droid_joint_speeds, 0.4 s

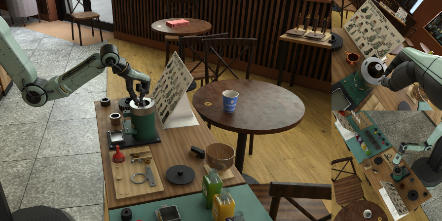R joints 13 16 106 19 -90 -27, 640 -42 1035, 1 0 -100, 94 34 1, 0, tips 19 43 148, 21 70 150, 8 54 76, -13 51 67. Torso joints 777. Base. Camera 446 -1311 1680, 21 85 -49, 97 -25 -1

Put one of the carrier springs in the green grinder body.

[0.00, 0.00, -0.01, 0.00, 0.01, 0.00, 1.00, 0.000, 0.000, 0.000, 0.000, 0.000, 0.000, 0.000, 0.000, 0.000, 0.000, 0.000, 0.000, 0.000, 0.000, 0.000, 0.000]
